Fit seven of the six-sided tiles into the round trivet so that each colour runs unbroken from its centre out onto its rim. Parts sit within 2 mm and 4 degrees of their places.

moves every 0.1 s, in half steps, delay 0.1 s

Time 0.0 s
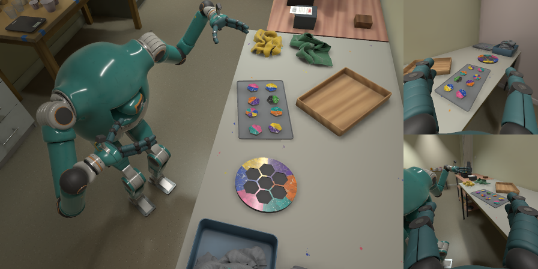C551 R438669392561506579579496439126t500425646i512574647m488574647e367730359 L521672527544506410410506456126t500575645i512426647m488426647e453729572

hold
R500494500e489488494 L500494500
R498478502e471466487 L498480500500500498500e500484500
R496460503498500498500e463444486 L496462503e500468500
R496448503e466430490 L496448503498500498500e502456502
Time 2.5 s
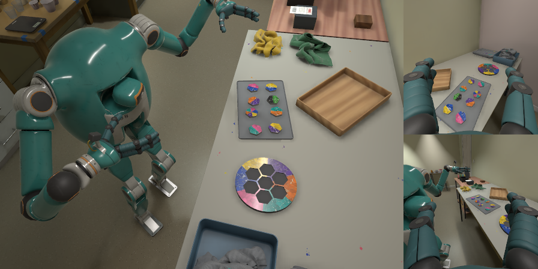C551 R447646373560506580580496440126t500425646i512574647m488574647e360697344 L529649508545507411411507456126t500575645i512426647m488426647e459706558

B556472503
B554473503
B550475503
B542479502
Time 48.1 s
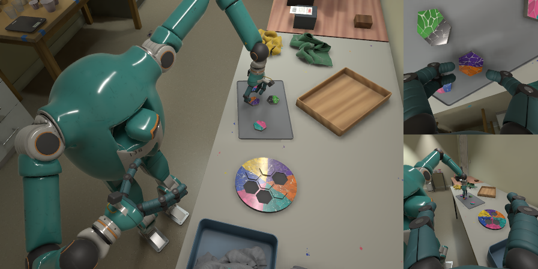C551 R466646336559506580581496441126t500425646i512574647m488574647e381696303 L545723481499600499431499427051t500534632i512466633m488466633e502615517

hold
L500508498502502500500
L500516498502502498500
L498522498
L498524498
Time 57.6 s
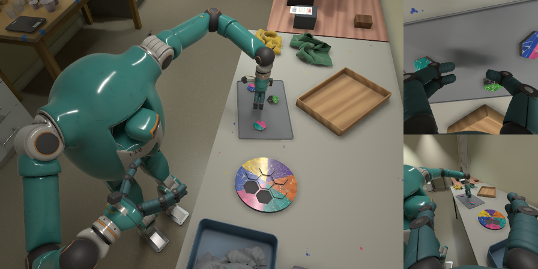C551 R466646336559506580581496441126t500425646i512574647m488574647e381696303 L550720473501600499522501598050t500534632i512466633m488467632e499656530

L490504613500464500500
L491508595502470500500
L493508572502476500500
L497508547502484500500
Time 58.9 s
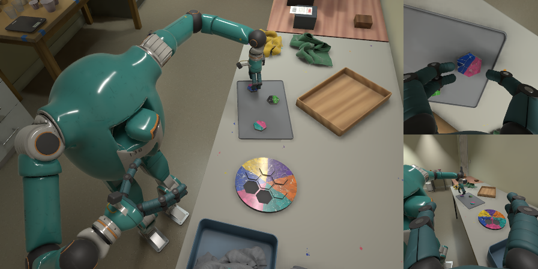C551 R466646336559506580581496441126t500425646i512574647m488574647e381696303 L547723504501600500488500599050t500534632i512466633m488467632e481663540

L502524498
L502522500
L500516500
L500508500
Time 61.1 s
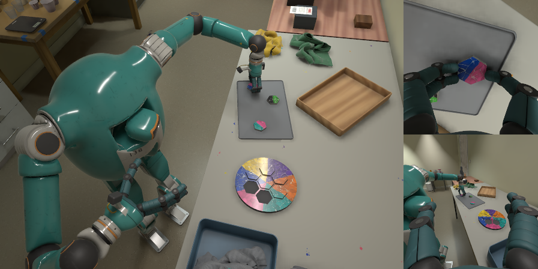C551 R466646336559506580581496441126t500425646i512574647m488574647e381696303 L547728503501600499487501599042t500532630i512473630m488473630e481664539

L499476494500504500500t500493498i500507498m500507498
L497476484500510500500t500492498
L497478466500518500500
L495484442500530500500t500491496i500508497m500507497
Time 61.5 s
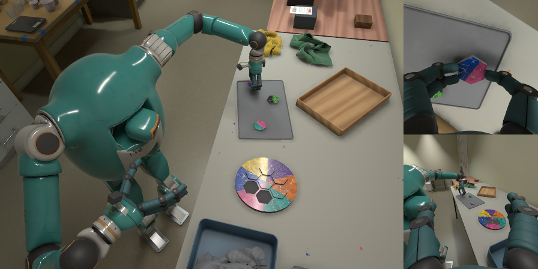C551 R466646336559506580581496441126t500425646i512574647m488574647e381696303 L547723502501600499490501600042t500532630i512473631m488473631e482663539

L491488416500544500500
L489490392500558500500
L486494377500566500500
L486496373500568500500
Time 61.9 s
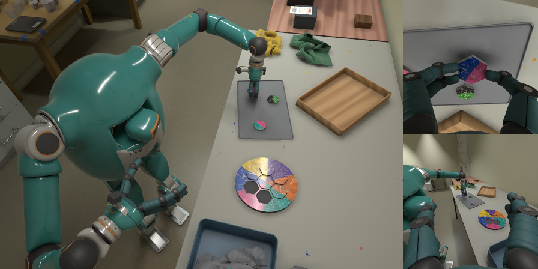C551 R466646336559506580581496441126t500425646i512574647m488574647e381696303 L545720484501600499522501597042t500532630i512473631m488473631e490659536

L487498381498562500500
L489498394498556500500
L489498405498552500500e554536447
L488498399498554500500e554566435
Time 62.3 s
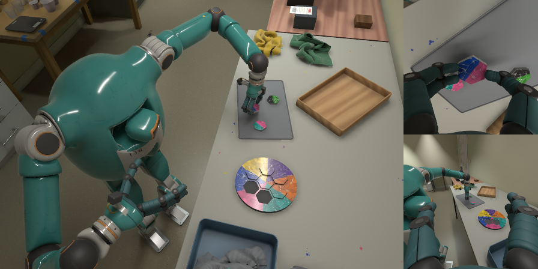C551 R466646336559506580581496441126t500425646i512574647m488574647e381696303 L542720459500600500564500577042t500532630i512473631m488473631e506654524

L488500388498558500500
L487498381500562498500
L486500377500564500500
L486498373500566500500
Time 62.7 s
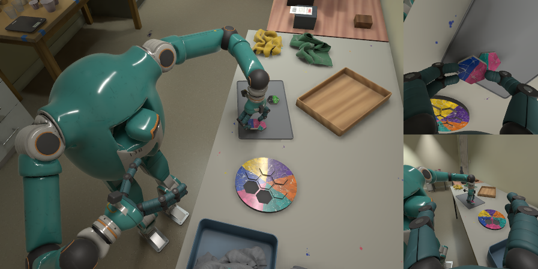C551 R466646336559506580581496441126t500425646i512574647m488574647e381696302 L539720436500600499591500543042t500532630i512473631m488473631e518668507

L486498373500566500500e546520381
L484498375498566498500e542494384
L486500375498568498500e530494384
L486502377500568500500
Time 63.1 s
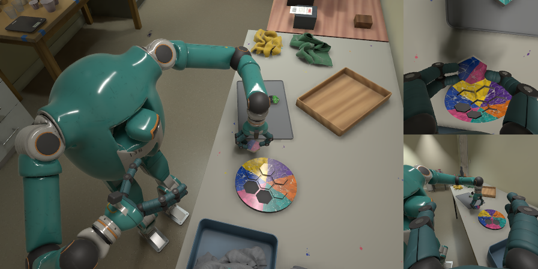C551 R466646336559506580581496441126t500425646i512574647m488574647e381697302 L536720408500600500600500493042t500532630i512473631m488473631e528673482

L484504375500566500500
L484510389500558500500
L490508411498548498500
L492508436498536498500
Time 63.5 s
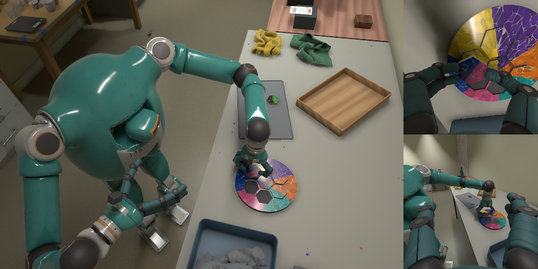C551 R466647336559506580581496441126t500425646i512574647m488574647e381697303 L533721385499600500588501452042t500532630i512473631m488473631e530673455

L496508460498522500500
L499506480500512500500
hold
hold
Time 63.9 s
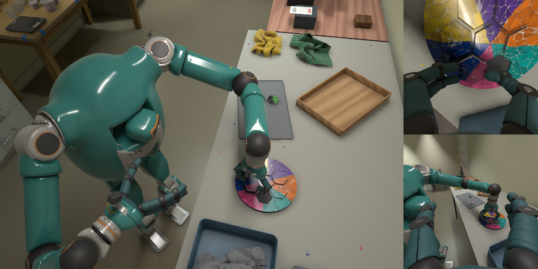C551 R466646336559506580581496441126t500425646i512574647m488574647e381697303 L531723372500600500573500432042t500532630i512473631m488473631e529673446

L500500500
hold
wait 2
L498502502
L496506503498498502500
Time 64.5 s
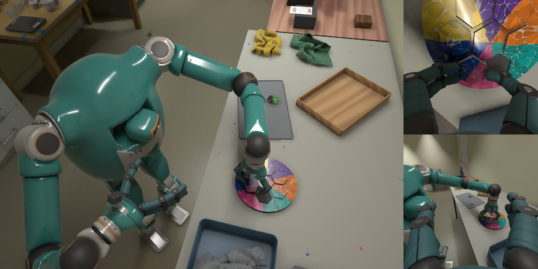C551 R466646336559506580581496441126t500425646i512574647m488574647e381697303 L531723372500600500573500432042t500532630i512473631m488473631e529673446

L498510500
L498512500
L498514500
L500512500
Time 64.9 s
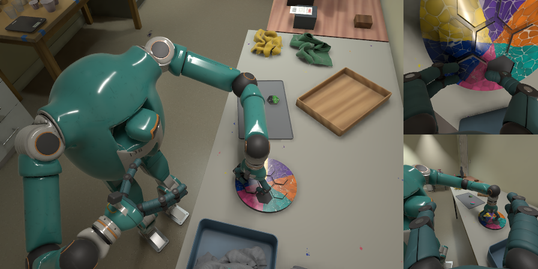C551 R466646336559506580581496441126t500425646i512574647m488574647e381697303 L531725372499600499574500432042t500532630i512473631m488473631e529674446

L500512500
L500510500
L500506500
L500502500
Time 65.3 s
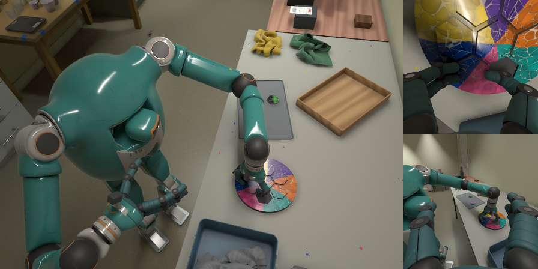C551 R466646336559506580581496441126t500425646i512574647m488574647e381697303 L531727372499600499574500432042t500532630i512473631m488473631e528675446

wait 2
Lt500495499i500504499m500504499
L500500500t500499500i500500501m500500501
L500498500t500502502i500498500m500498500
L500496500t500503504i500497500m500497500
L500490500i500496500m500496500
L500482502500502500500t500501500i500494502m500494502
L504478510500506500500t500499498
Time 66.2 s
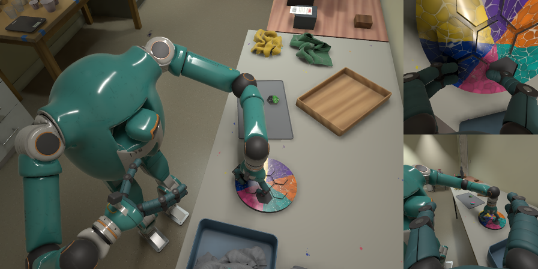C551 R466647336559506580581496441126t500425646i512574647m488574647e381697303 L531726372499600499574500432047t500535634i512471631m488471631e529675446

L505478519500510500500
L508482539500520500500t500500499
L510486559500532500500
L515490583500546502500
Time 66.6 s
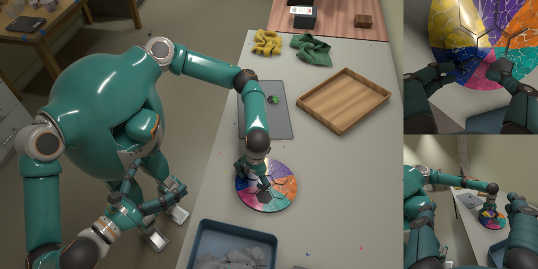C551 R466646336559506580581496441126t500425646i512574647m488574647e381697303 L532722377499600499567500426050t500534632i512466633m488466633e530672451

L518494598500554502500
L519498606500558500500
L519498608502560500500
L519500606502560500500
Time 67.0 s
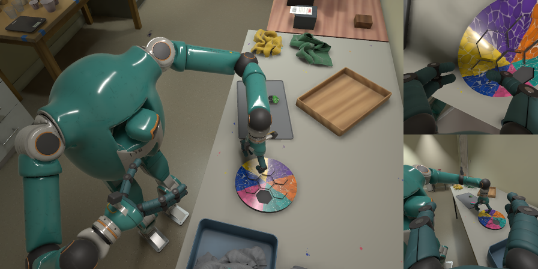C551 R466646336559506580581496441126t500425646i512574647m488574647e381697303 L535720397499600499535499406051t500535631i512466633m488466633e532668471

L521502606500558500500
L521504606500558500500
L519504604500558500500
L514506589502550502500
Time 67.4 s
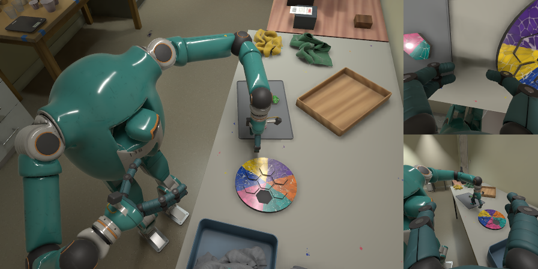C551 R466646336559506580581496441126t500425646i512574647m488574647e381697303 L540721420500600500491500400051t500535631i512466633m488466633e527659494

L513506569502538500500
L509506545500526500500
L506506527500516500500
L502504514500508500500
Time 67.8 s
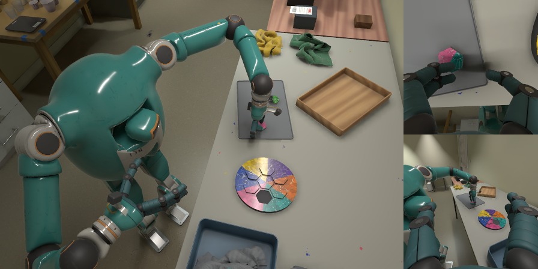C551 R466646336559506580581496441126t500425646i512574647m488574647e381697303 L543722436500600500462500408051t500535631i512466633m488466633e521651506

hold
L500500500
hold
hold
L510500513
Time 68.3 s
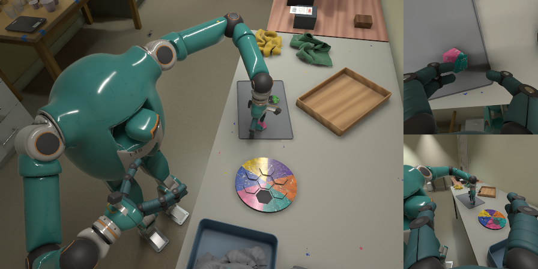C551 R466646336559506580581496441126t500425646i512574647m488574647e381697303 L543722437500600500458500409051t500535631i512466633m488466633e521650507

L518502525500498500500
L523502529
L521500527500498500500
L513500518
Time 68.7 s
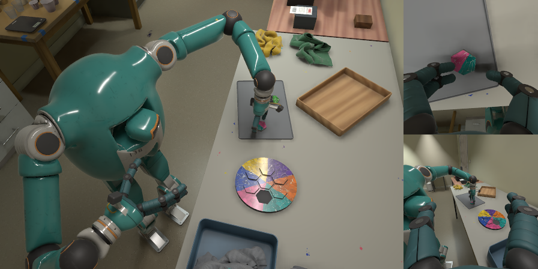C551 R466646336559506580581496441126t500425646i512574647m488574647e381697303 L545723441500600500459500409051t500535631i512466633m488466633e519648509

hold
hold
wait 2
L500508500
L500516500
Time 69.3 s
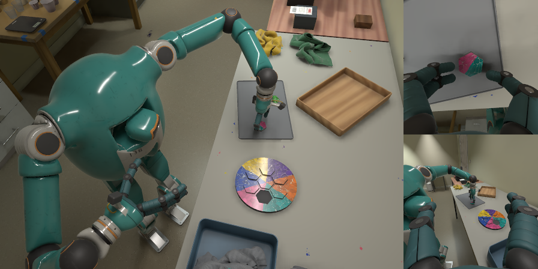C551 R466646336559506580581496441126t500425646i512574647m488574647e381697303 L548722444500600500460500408051t500535631i512466633m488466633e518647510

L500522500
L500524500
L500522500
L500516500
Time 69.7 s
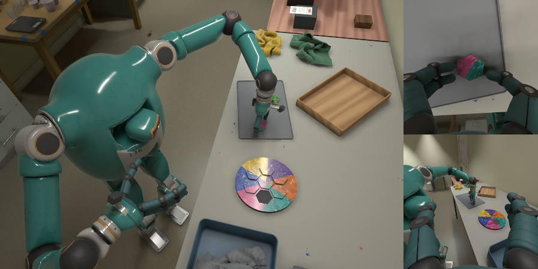C551 R466646336559506580581496441126t500425646i512574647m488574647e381697303 L548727444500600500460500408051t500535631i512466633m488466633e519649510

L500508500
hold
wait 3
Lt500495498i500505498m500505498
hold
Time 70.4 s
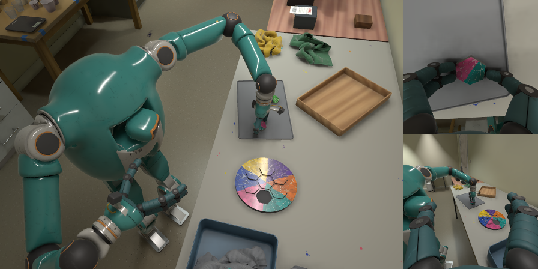C551 R466646336559506580581496441126t500425646i512574647m488574647e381697303 L548729444500600500460500408051t500535631i512466633m488466633e519651510

hold
Li500504499m500504499
Lt500504501i500505499m500506499
Lt500495499i500501499m500501499
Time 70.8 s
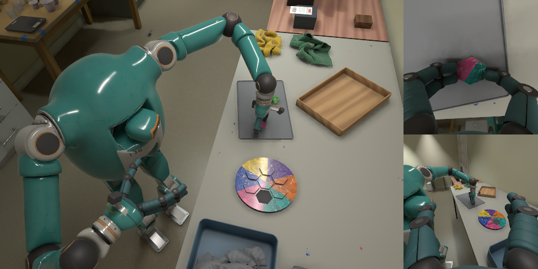C551 R466646336559506580581496441126t500425646i512574647m488574647e381697303 L548729444500600500460500408042t500531630i512471631m488471631e519651510

Lt500492498i500501499m500501499
Li500501499
Lt500493498i500504499m500503499
L500500500t500493498i500506499m500505499
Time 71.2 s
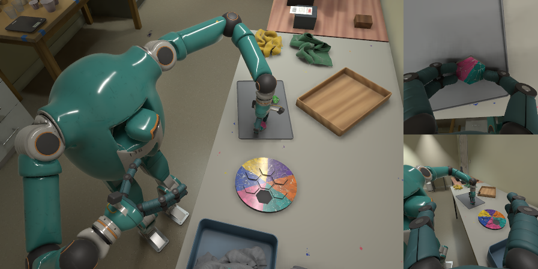C551 R466646336559506580581496441126t500425646i512574647m488574647e381697303 L548729444500600500460500408042t500529630i512470631m488470631e519651510

L500498500t500493497i500506498
hold
L500494500t500491497i500507498m500506498
L500490500
L500486500
L500480500t500490496i500509497m500508498
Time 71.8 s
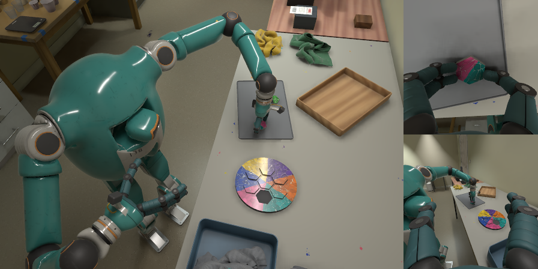C551 R466646336559506580581496441126t500425646i512574647m488574647e381697303 L548728444500600500460500408042t500529630i512470631m488470631e519650510

L499476496500496500500
L500476488500490500500
L499478472500478500500
L497482454500464500500
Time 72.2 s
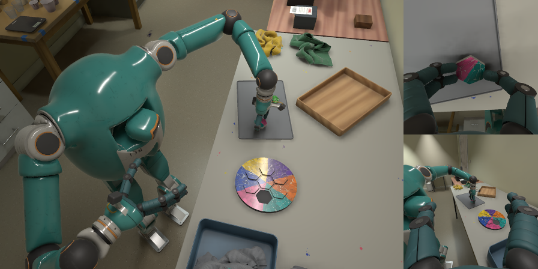C551 R466646336559506580581496441126t500425646i512574647m488574647e381697303 L548723443500600500463500407042t500529630i512470631m488470631e519648510

L495486434500448500500
L495490416500432500500
L493494404500424500500
L492498400500422498500
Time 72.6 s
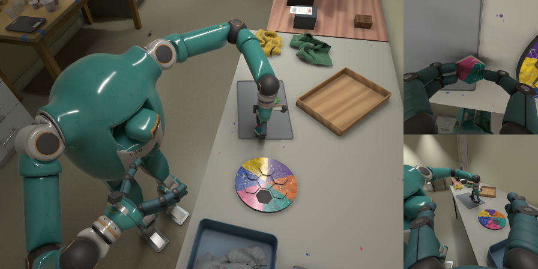C551 R466646336559506580581496441126t500425646i512574647m488574647e381697303 L547720429500600500500500400042t500529630i512470631m488470631e525655500

L492498400500420498500
L492498402500420500500
L492500402500420500500
L490500402500420498500
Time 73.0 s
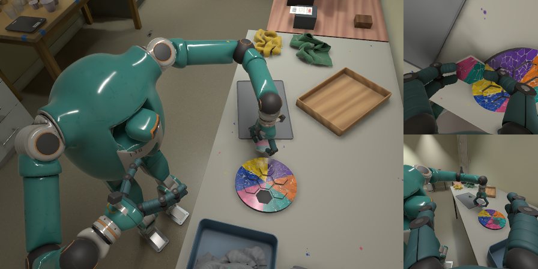C551 R466646336559506580581496441126t500425646i512574647m488574647e381696303 L545719407500600500556500417042t500529630i512470631m488470631e531665480

L490500402498422498500
L492502402498422498500
L492504402500420498500
L492504402500420498500
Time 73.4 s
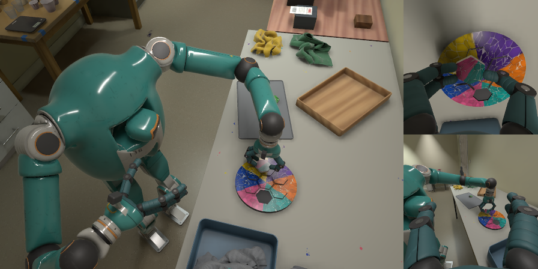C551 R466646336559506580581496441126t500425646i512574647m488574647e381696303 L543719386500600500593500463042t500529630i512470631m488470631e532670459

L492506412498428500500
L494510428498440500500
L496510448500456498500
L497508468500472498500
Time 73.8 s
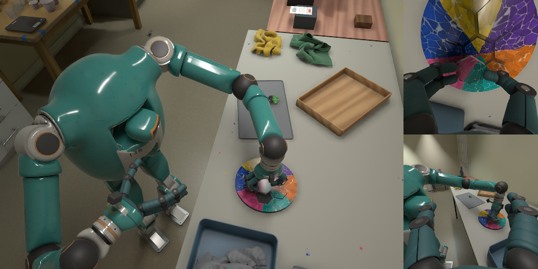C551 R466646336559506580581496441126t500425646i512574647m488574647e381696303 L542721367499600500599501516042t500529630i512470631m488470631e528672439

L499506484498486498500
L499504494
hold
L500500500500500500500
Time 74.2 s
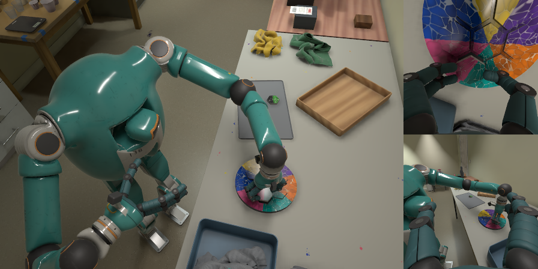C551 R466646336559506580581496441126t500425646i512574647m488574647e381696303 L541722362500600500596500529042t500529630i512470631m488470631e526672435

hold
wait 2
L502504500498500502500
L502508500498498502500
L502510502498498502500
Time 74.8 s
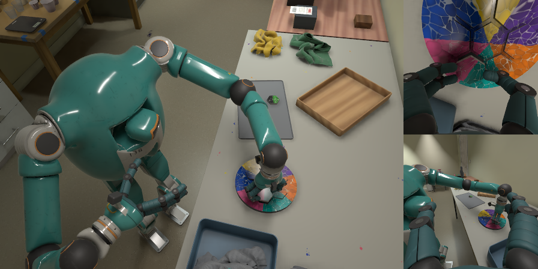C551 R466646336559506580581496441126t500425646i512574647m488574647e381697303 L542723362499600499596501529042t500529630i512470631m488470631e526672435

L500512500
L500514500
L500514500t500489495m500507498
L500512500
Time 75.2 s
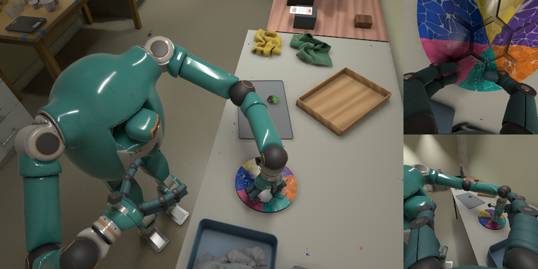C551 R466646336559506580581496441126t500425646i512574647m488574647e381697303 L542726362499600499595502530042t500529630i512470631m488470631e526673435

L500510500
L500506500
hold
hold
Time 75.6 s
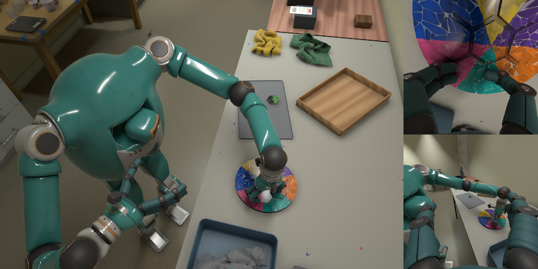C551 R466646336559506580581496441126t500425646i512574647m488574647e381696303 L542727362499600498595501530042t500529630i512470631m488470631e526674435

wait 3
Lt500495498i500505498m500504499
L500500500t500500501i500501500m500501500
Lt500502500i500498500m500498500
L500498500t500503500i500497501m500497501
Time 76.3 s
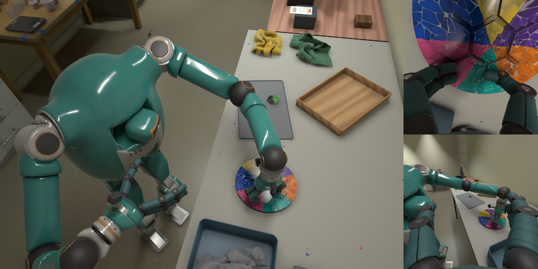C551 R466647336559506580581496441126t500425646i512574647m488574647e381697303 L542727362499600499595501530042t500529630i512470631m488470632e526674435

L500490500t500505502i500495503m500495503
L500482500i500497502m500497502
L500472500495500497500t500503502
L498466500493500493500
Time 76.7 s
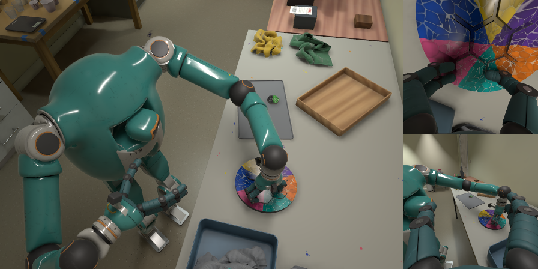C551 R466646336559506580581496441126t500425646i512574647m488574647e381697303 L542725362499600498595502530050t500533631i512466634m488466634e526673435

L498460502488500490500t500501500m500500499
L498456502481500483500i500501499
L499454504472500476500
L496452503467500471500
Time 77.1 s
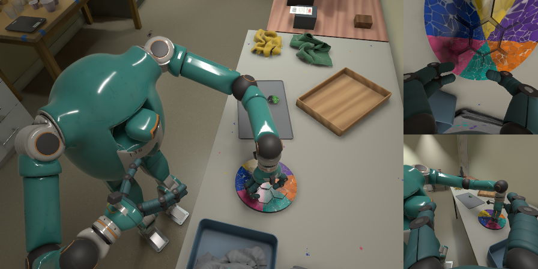C551 R466646336559506580581496441126t500425646i512574647m488574647e381697303 L542716362508599489595496530051t500535632i512466633m488466633e528672441

L496454503464500467500
L496460503464500467500
L496464503465500469500
L496468503465500469500
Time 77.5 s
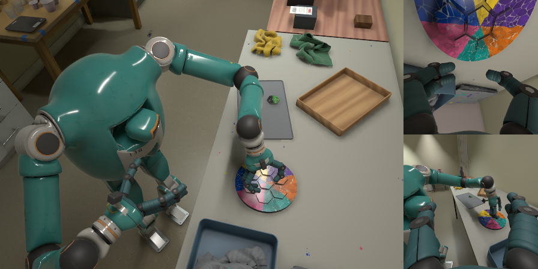C551 R466646336559506580581496441126t500425646i512574647m488574647e381697303 L542706362531588465592481533051t500535632i512467633m488466633e530673455

L496474503469500473500
L498480502476500479500
L500486500484500486500
L500494500491500491500
